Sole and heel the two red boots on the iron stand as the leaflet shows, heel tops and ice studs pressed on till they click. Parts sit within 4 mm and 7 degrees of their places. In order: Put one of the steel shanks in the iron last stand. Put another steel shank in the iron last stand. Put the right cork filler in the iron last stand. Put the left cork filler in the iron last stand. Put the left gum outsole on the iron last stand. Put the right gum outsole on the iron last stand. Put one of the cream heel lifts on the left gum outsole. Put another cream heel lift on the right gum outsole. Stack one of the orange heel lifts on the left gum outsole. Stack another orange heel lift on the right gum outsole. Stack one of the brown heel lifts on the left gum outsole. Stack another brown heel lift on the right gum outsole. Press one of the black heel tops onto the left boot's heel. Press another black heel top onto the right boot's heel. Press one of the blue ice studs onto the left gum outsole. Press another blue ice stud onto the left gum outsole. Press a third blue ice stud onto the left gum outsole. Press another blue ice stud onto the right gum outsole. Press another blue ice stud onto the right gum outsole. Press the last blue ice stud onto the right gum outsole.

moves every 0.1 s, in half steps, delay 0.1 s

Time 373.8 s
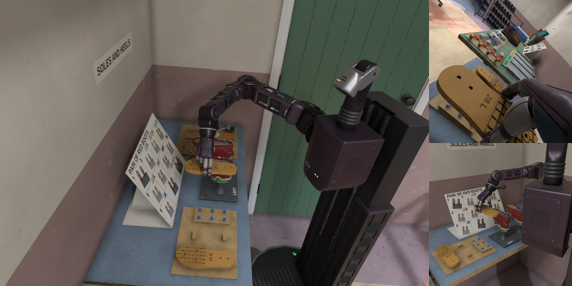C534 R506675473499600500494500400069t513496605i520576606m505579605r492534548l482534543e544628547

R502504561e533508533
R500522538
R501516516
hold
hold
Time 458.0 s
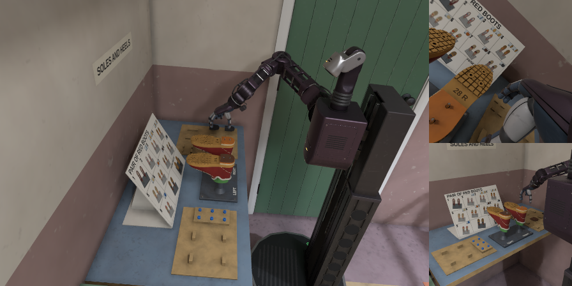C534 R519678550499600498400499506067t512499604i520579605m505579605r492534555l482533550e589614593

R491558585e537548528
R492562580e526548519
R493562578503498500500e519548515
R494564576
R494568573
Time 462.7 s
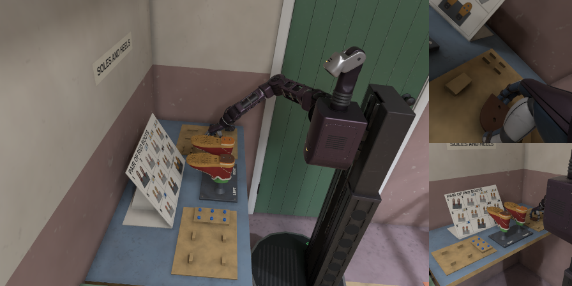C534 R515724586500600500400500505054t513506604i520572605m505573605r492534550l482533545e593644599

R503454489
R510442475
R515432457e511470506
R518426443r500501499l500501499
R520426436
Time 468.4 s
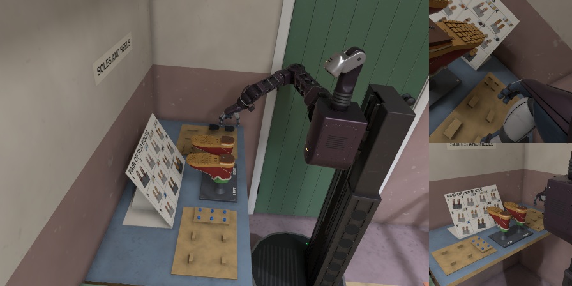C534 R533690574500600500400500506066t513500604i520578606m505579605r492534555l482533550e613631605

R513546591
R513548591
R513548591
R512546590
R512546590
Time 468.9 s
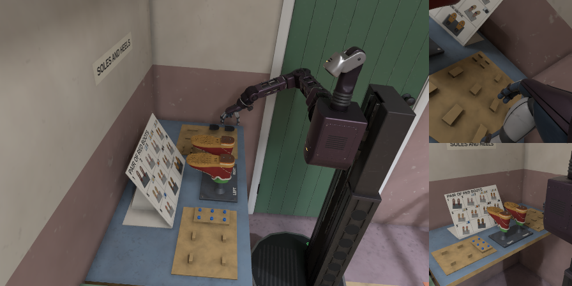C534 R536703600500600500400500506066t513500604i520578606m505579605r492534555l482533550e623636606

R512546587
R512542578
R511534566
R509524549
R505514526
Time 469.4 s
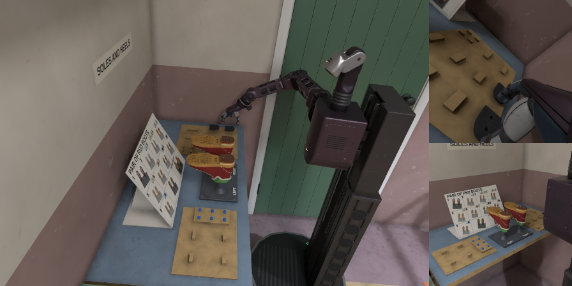C534 R539714623500600499400500506066t513500604i520578606m505579605r492534555l482533550e620639606

R504504504
R504498496
hold
R503498492
R503508489
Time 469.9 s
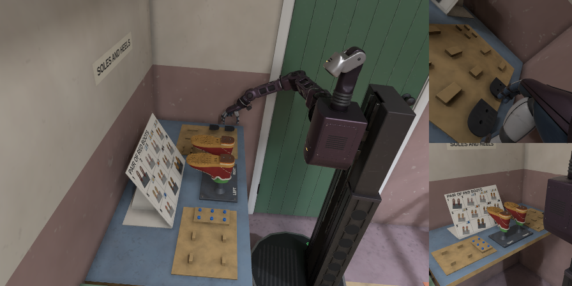C534 R539715626500600500400500506066t513500604i520578606m505579605r492534555l482533550e619640606

R502522485
R501532483
R502532487
R505526490
R503516492
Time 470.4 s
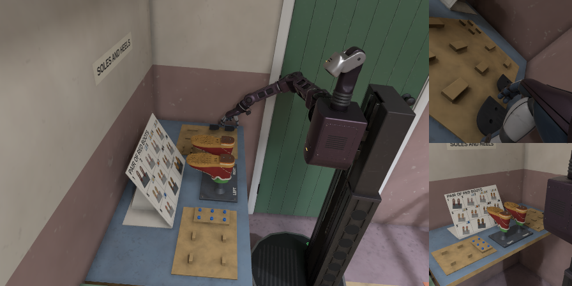C534 R539723624500600500400500506066t513500604i520578606m505579605r492534555l482533550e616642605

R503508492
hold
hold
Rt500505500i500496500m500495500
hold
Rt500505500i500496500m500495500
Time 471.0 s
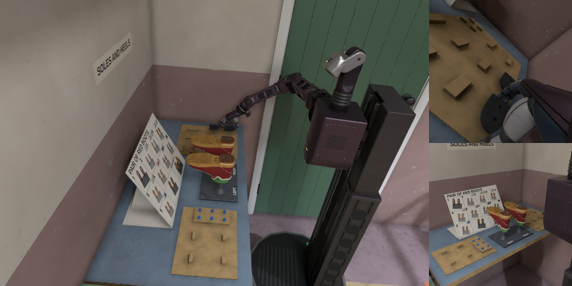C534 R539725624500600500400500506064t513501604i520577606m505578605r492534555l482533550e615643605

Rt500505500i500496500m500495500
Rt500505500i500496500m500495500
Rt499500500i500496500m500500499
Rt500504500i500499500m500499500
Rt500511500i499497500m500496499r500500499l500500499
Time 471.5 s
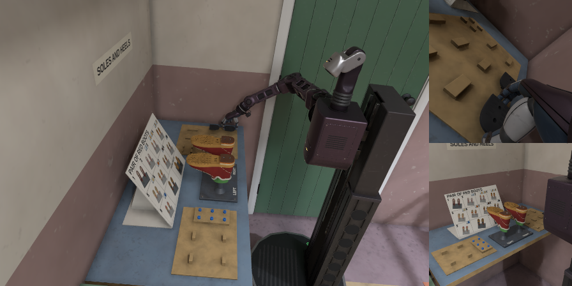C534 R539725624500600500400500506056t512504604i520572605m505573605r492534555l482533550e615643605

Rt501517499i499495500m500493499r500500497l501500498
Ri499493500m500492499
Rt501516499i500492500m500491499l501500498
Rr500500498l500500498
Rr499500498
Rr499500498l500500498
hold
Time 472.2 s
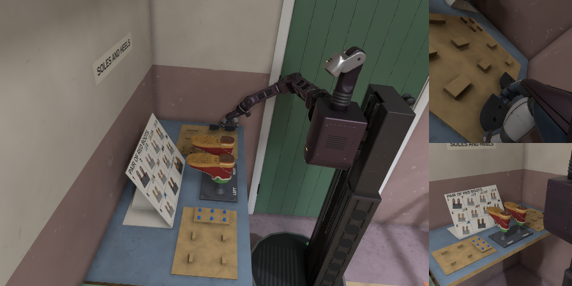C534 R539725624500600500400500506053t513507605i520572606m506572605r492534551l482533546e615643605

Rr500501498l500501498
hold
R502496493
Rr500501498l500501498
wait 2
R503482492
R502468490
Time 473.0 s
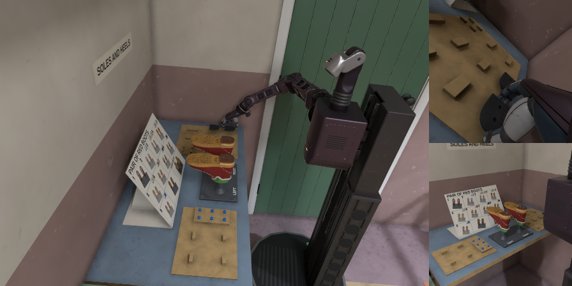C534 R538724624500600500400500506053t513507605i520572606m506572605r492535547l482535543e615643605

R501454480
R500446465
R498444439
R495446418
R494446408
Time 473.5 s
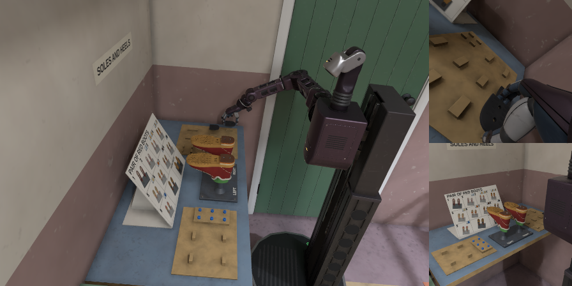C534 R538711616500600500400500506053t513507605i520572606m506572605r492535547l482535543e621639606

R494448405
R493450406
R493452403
R493450403
R493450403
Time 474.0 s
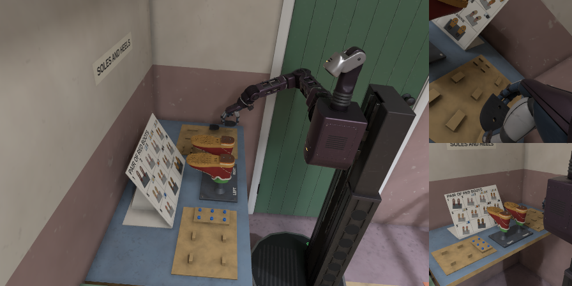C534 R535697591500600501400500506053t513507605i520572606m506572605r492535547l482535543e623637606

R493452403
R493454403
R493454403
R493456403t502516498r500501500e440468488
R491458402e431466482
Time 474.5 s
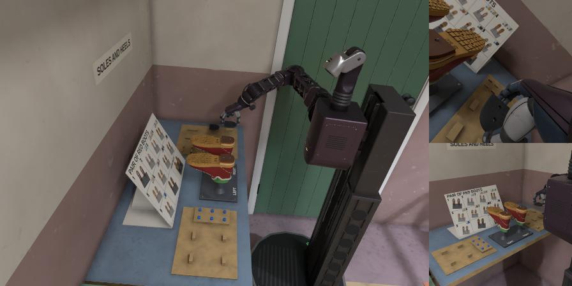C534 R533684566500600500400500506053t513507605i520572606m506572605r492535547l482535543e612633605

R491460402e429464476
R493466401e425464469
R493468398e422464460
R493476395e421458450
R493484395e425442436
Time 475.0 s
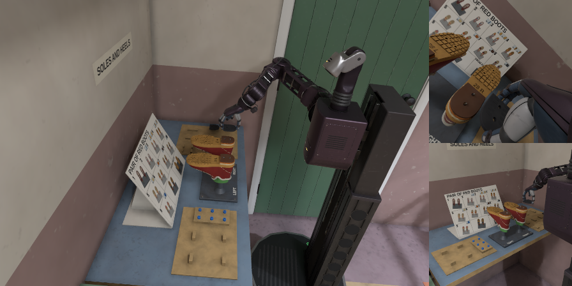C534 R530674539500600500400500506053t514507604i520572606m506572605r492536547l482535543e590622596

R492494393500498500500e428434422
R492504393e433442415
R493510401e440462414
R492514409e448484426
R496512428e464490440
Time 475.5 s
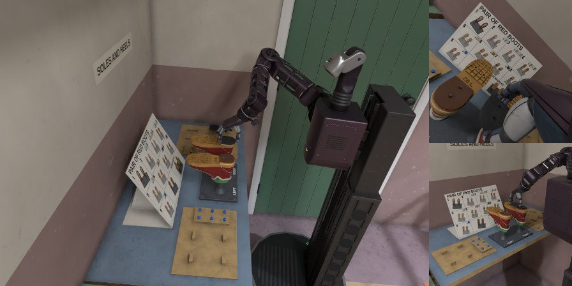C534 R527674512500600501400500506053t514507604i520572606m506572605r492536547l482535543e569605573

R498510450t500516499e483486458
R501506475e497490481
R502502490t499516498i499490499m499492499e503500503
hold
hold
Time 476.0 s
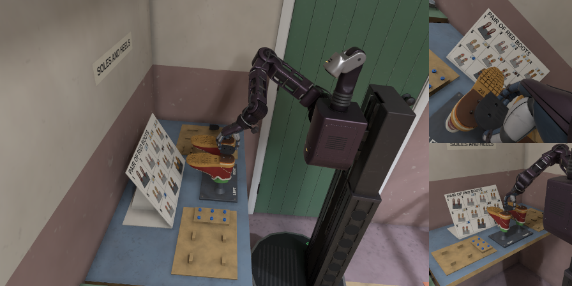C534 R526675503500600500400500505050t513508604i520572605m505570605r492536547l482535543e563602560

R501500486497496500500
R501500475494490500500
R500502470493486498500t502517498m500493499
R500508473492484500500
R501514483493486501500
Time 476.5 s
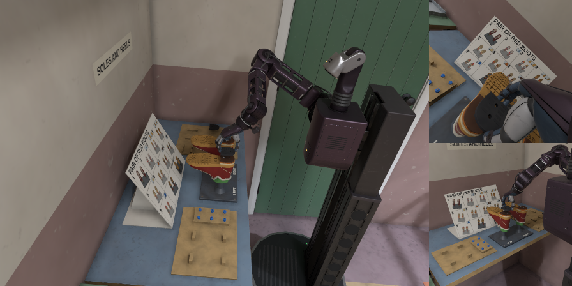C534 R526675498501600496400501498050t512507604i520571605m505570605r492536547l482535543e562603560

R502518493
R503516497499498499500
R503512497
R502510496
R502510496
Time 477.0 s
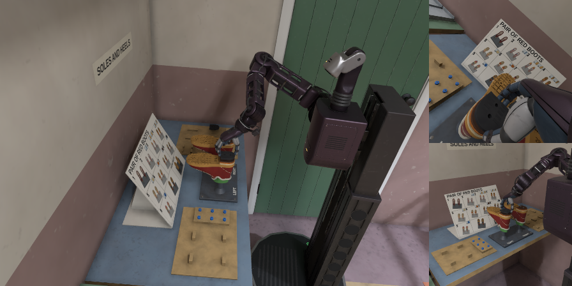C534 R526679497502600493400501493050t513508604i520571605m505570605r492536547l482535543e561607561

R501510499
R501508499
R503508497
R503508497
R503508497
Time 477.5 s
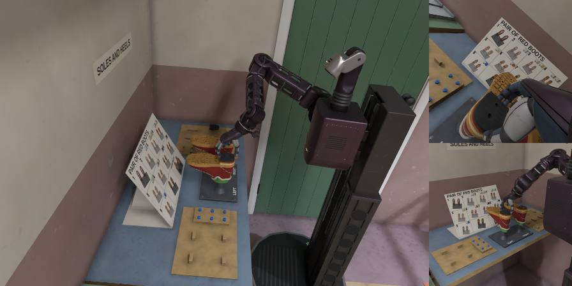C534 R526680497501600493400501493050t513508604i520572605m505570605r492536547l482535543e560608561

R503510497
hold
hold
R501504499
R501498499
R503496497t500516499
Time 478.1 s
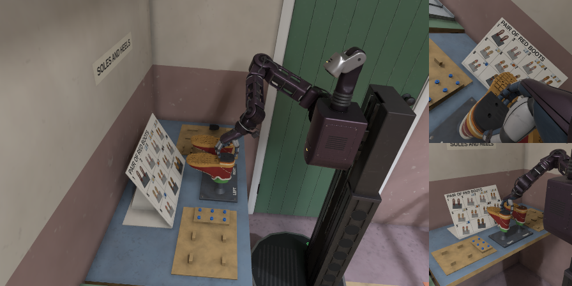C534 R526681497501600493400501493050t513508604i520572605m505570605r492536547l482535543e560609561

R503496497
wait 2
Rt499512499i499493500m500495499
Rt500504500i500498500m500498500
Rt500499500i500501500m500501500
Rt500497500i500503500m500503500
Rt500495500i500505500m500505500
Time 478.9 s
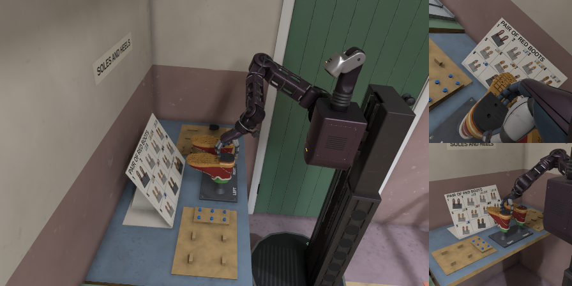C534 R526680497501600493400501493053t513506605i520573605m505571605r492536547l482535543e560608561

Rt500493500i500506500m500507500r500500503l500499503
Rt500495500i500503500m500505500r500499503
Rt500498500r500498506l501498505
R501498499r500499503l500500503
R503482500r500500503
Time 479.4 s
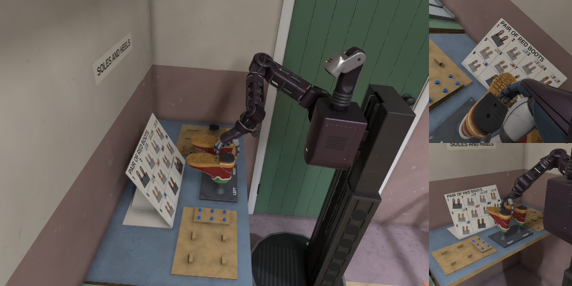C534 R526680497502600493400501493065t513500605i520578605m505578605r492534552l482533547e560608561

R501466507r500500502l500500501e523474522
R498466540501500501500l500500501e539478546
R497474573501502501500t500499500i500501500m500501500r500500502e555492574
R496482596l500500501e567502588
R494486600503502500500r500500501l501499502e569512586
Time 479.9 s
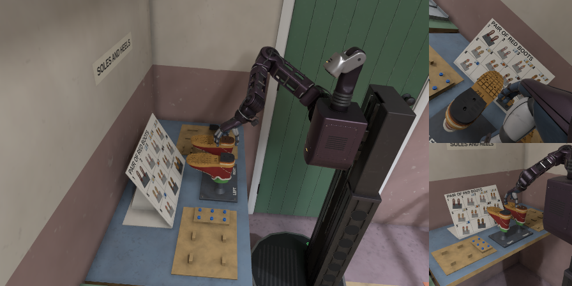C534 R525672509501600494400500494066t513500605i520579605m505578605r492534555l482534549e568603569

R495498597503504500500e567522579
R495508597e568526571
R493518599503502500500e564538566
R494524600503504500500e561558563
R495532597e557558553
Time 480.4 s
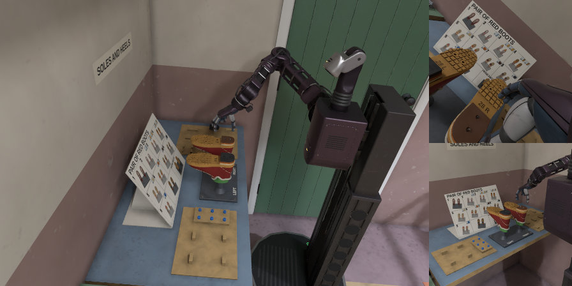C534 R523673537501600495400500496067t513499605i520579605m505579605r492534555l482533550e585608589

R495536595503502500500e552560545
R495538592503502500500e548560537
R496542593503504500500e546546529
R496544590503504500500
R496544590e532542517
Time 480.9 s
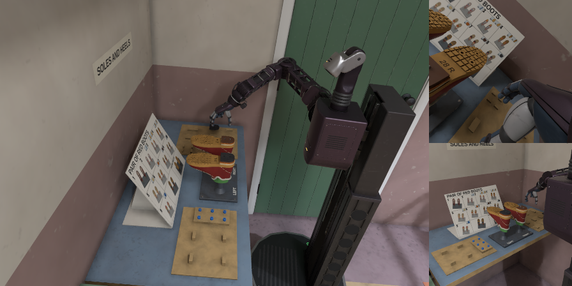C534 R521682561501600496400501498067t513499605i520579605m505579605r492534555l482533550e599622600

R496546590503504500500e525538512
R496548590
R495546589
R495546589503502503500
R496548588504504502500
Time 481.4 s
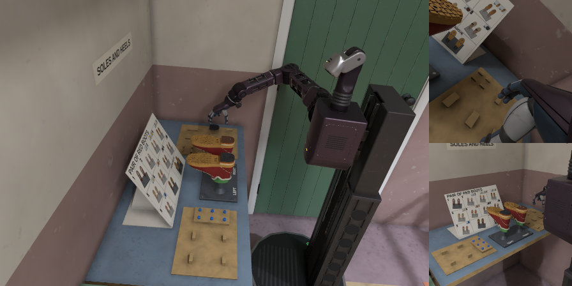C534 R519696589501600497400501501067t513499605i520579605m505579605r492534555l482533550e605631603

R498548589503504500500
R498546586
R496546585501504501500
R497544579504504502500
R498538572
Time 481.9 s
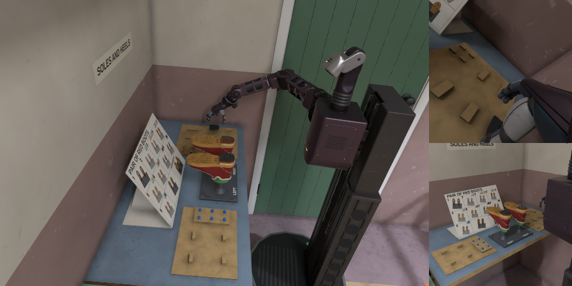C534 R517709615501600498400501504067t513499605i520579605m505579605r492534555l482533550e602637603

R499530555503502500500
R501522534
R501510513
hold
R505496493
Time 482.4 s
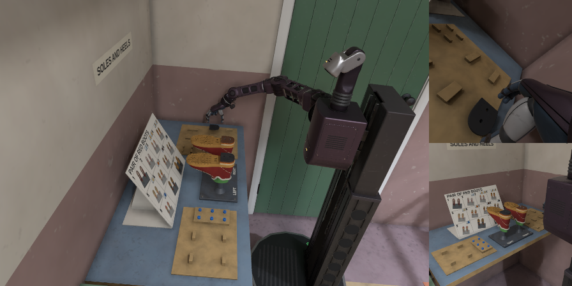C534 R516715627501600500400501505067t513499605i520579605m505579605r492534555l482533550e596646600

hold
hold
hold
R501514486
R501530480501502501500
R501534483
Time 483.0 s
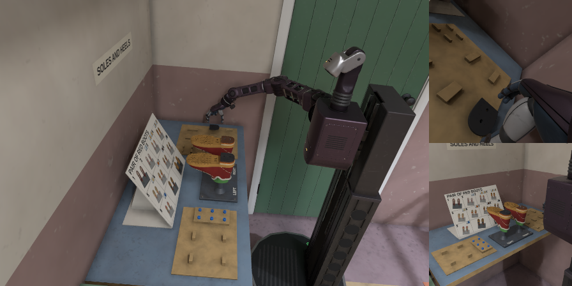C534 R516717627501600500400501505067t513499605i520579605m505579605r492534555l482533550e596646600

R503532489
R505524493
R505512493
R506502492
hold
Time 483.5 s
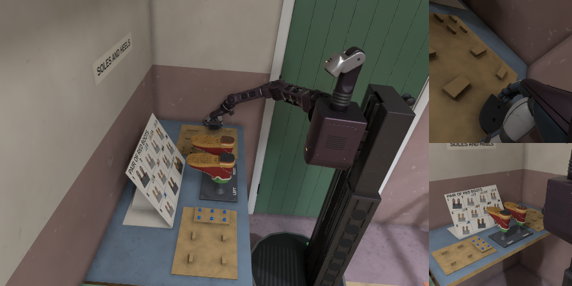C534 R516724625500600500400500506067t513499605i520579605m505579605r492534555l482533550e594651598

R505498493
Rt500504500i500495500m500495500
hold
Rt500504500i500495500m500495500
Rt500504500i500495500m500495500
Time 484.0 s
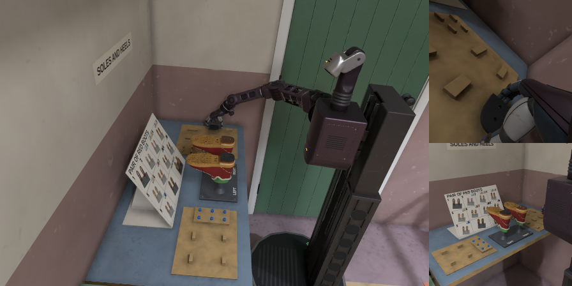C534 R516725625500600500400500506061t513502605i520575605m505575605r492534555l482533550e594651598

Rt500504500i500495500m500495500
Rt500504500i500495500m500495500
Rt500503500i500499500m500499500
Rt500510500i499497500m500497499r500500499l500500498
Rt500516500i499494500m500495499r500500497
Rt500516499i499493500m500493499
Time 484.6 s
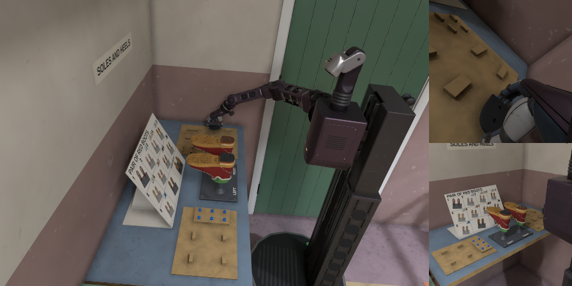C534 R516725625500600500400500506055t513504604i520571605m505572605r492534555l482533550e594651598

Rt501516499i500491500m500492499l501500498
Rr500500498
Rr500500498l501500498
Rr500500498l500500498
Re485504492
Rr500500498l500500498
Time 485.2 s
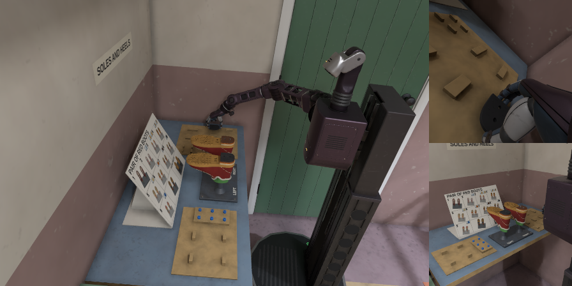C534 R516725625500600500400500506053t513506605i520571606m505571605r492534551l483533546e594651598

hold
hold
R505482493r499501498l500501499
R505468490
R506452480
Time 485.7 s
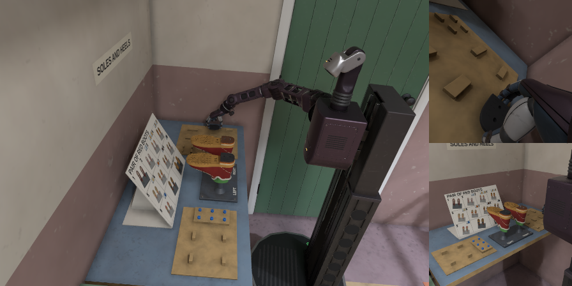C534 R516724625500600500400500506053t513506605i520571606m505571605r492534549l482533544e594649599

R507444466
R511442441
R515446416r500501499l500501499
R518446405
R517448403e527486508
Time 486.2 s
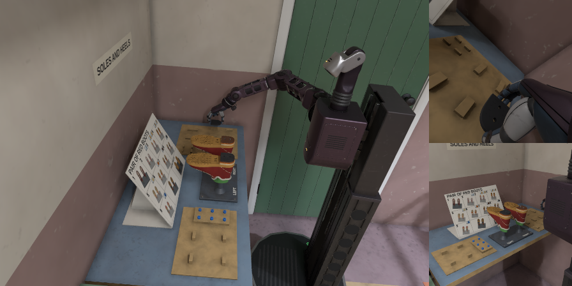C534 R517710614500600501400500506053t513506605i520571606m505571605r491535548l482534544e601637602

R515450404e522500507
R517452406e510492502
R517452403
R517452403
R514452403
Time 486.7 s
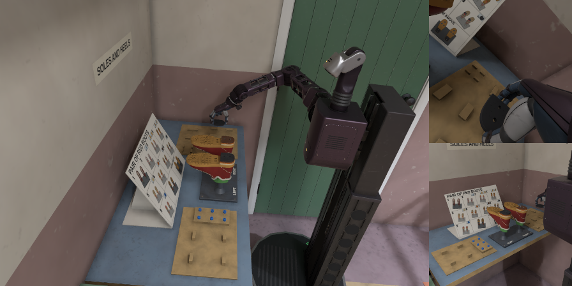C534 R521696590499600501400499506053t513506605i520571606m505571605r491536547l482535543e608633604

R514454403
R515454404
R517456403
R515458402e457474483
R515460402e453468478
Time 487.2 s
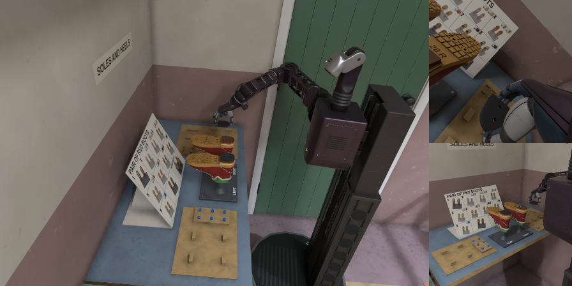C534 R525683564500600501400500506053t513506605i520571606m505571605r491536547l482535543e602628602

R515468404e450470475
R514478411e450472472
R510490428e459474473
R508500449e472488482
R507500472
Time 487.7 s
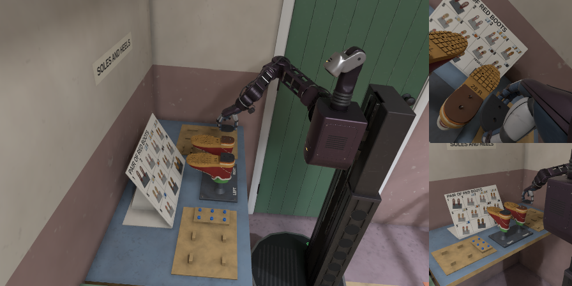C534 R528675542500600501400500506053t513506605i520571606m505571605r491536547l482535543e588619595

hold
R503502497
hold
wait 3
R502502496
hold
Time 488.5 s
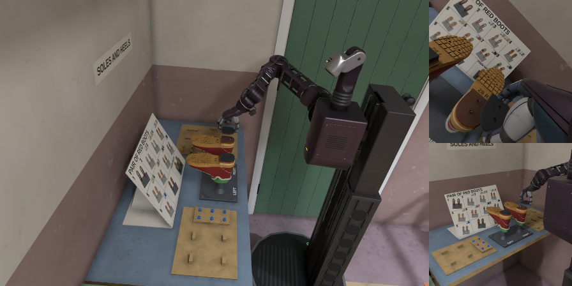C534 R528675538500600500400500506053t513506605i520571606m505571605r491536547l482535543e586618593

hold
hold
R502500485
R501498472
R502502460
R502506458499500499500
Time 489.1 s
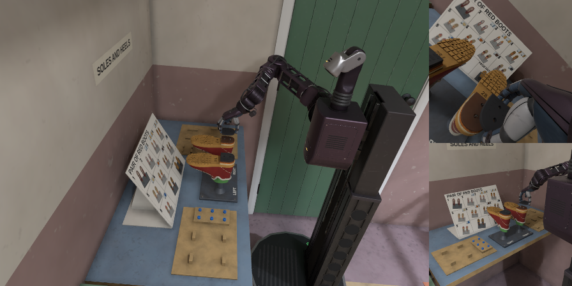C534 R528675534500600500400500506053t513506605i520571606m505571605r491536547l482535543e583618591

R501514472
R500520489
R502518496
R503512497
R503510497
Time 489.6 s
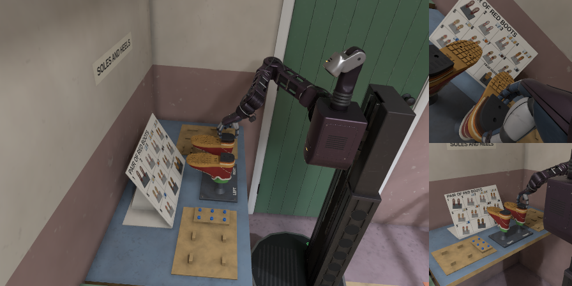C534 R528679530501600500400501506053t513506605i520571606m505571605r491536547l482535543e578619588

R502510496
R502508496
R503506497
R503506497t502516499i499491499r500501500
R503508497
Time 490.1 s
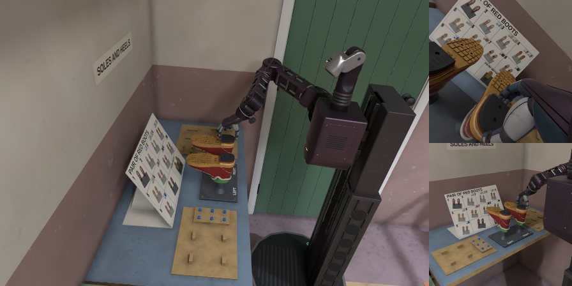C534 R528680530501600500400501506053t513506605i520571606m505571605r491536547l482535543e578621588

R503510497
R503512497
hold
hold
R503504497
R503500497
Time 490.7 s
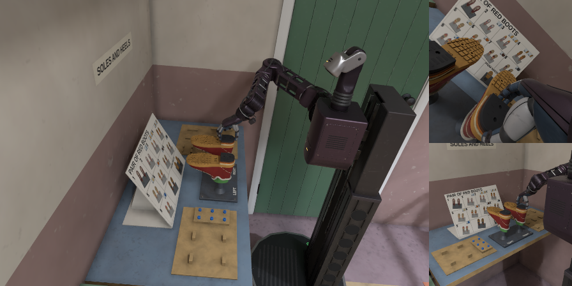C534 R528681530500600500400500506053t513506605i520571605m505571605r492536547l482535543e578621588

R503498497
R503496497
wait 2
Rt500512500i499494500m500494500
Rt500504500i500498500m500498500
Rt500499500i500501500m500501500
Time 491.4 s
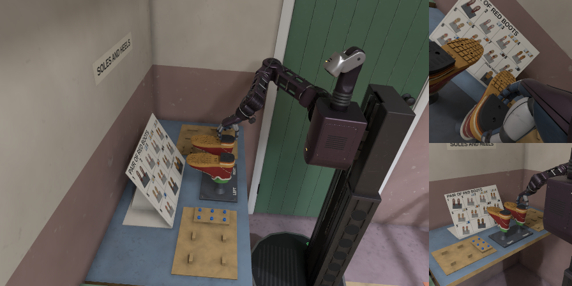C534 R528680530501600500400501506054t514506605i520572605m505572606r492536547l482535543e578621588

Rt500497500i500503500m500503500
Rt500495500i500505500m500505500
hold
Rt500498500i500504500m500504500r500499502l500500501
Rt499500500l500499503
R502500496r500498505l501498504
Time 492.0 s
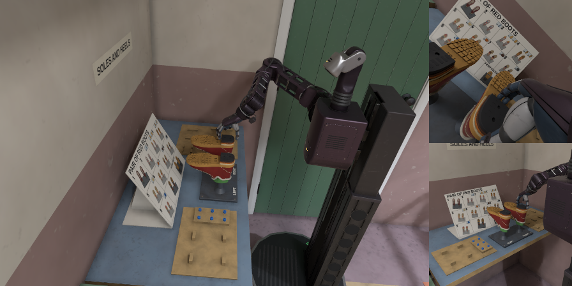C534 R528680530501600500400501506064t514500605i520577605m505577606r492536547l482535543e578620588

R502486496r500499503l501499504
R503470497l500500503e518480508
R503462497r500500502l500500503e520474506
R502462496501498501500l500500501e518474505
R502476496i499500500l500500501e514482503
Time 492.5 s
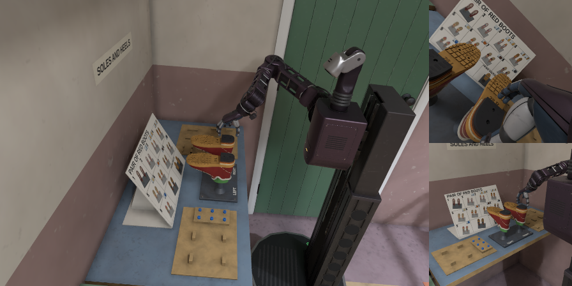C534 R528675530501600500400501506065t513501605i520578605m505578606r492534552l482533548e579616588

R502492496r500500502l500500501
hold
hold
B498503502
Rr500499501 B494513506
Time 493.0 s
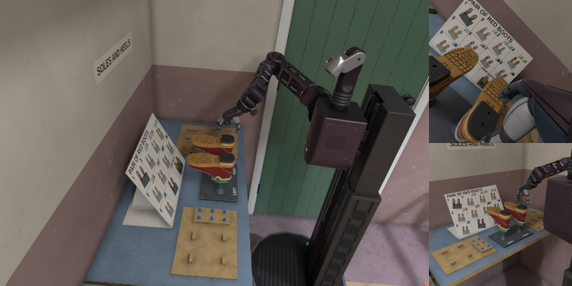C534 R528671530500600500400500505065t513501605i519578605m505578606r492534555l482533550e580613588

B487527513
B481539519
B476549525
B475551525
B476549524
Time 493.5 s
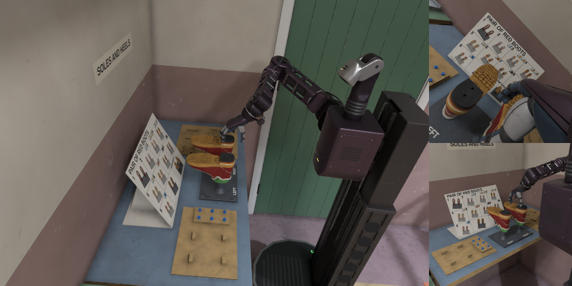C534 R532670505500600501400500499065t513501605i519578605m505578606r492533556l482533550e580614568

B479543521
B484533516
B490520510
hold
hold
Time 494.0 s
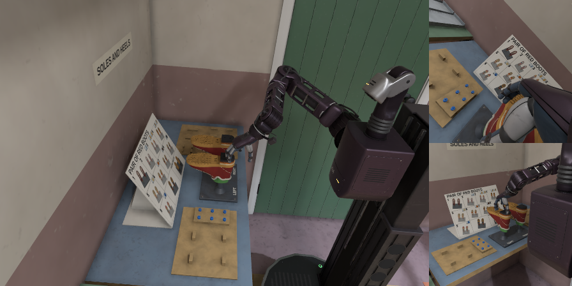C534 R536671476500600501400500493065t513501605i519578605m505578606r492533556l482533550e581614542

hold
hold
hold
hold
hold
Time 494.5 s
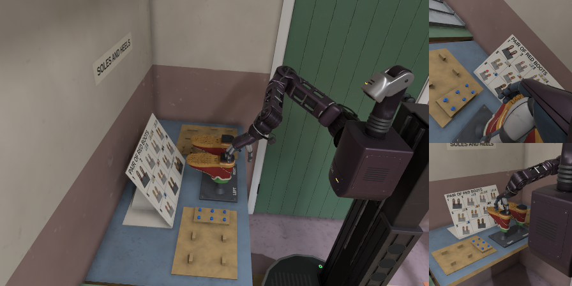C534 R536671477500600500400500493065t513501605i519578605m505578606r492533556l482533550e581614542

hold
hold
Rt500498500i499502500m499492498
Rt500494500i497506500m499473489
Rt500491499i495509499m499463473
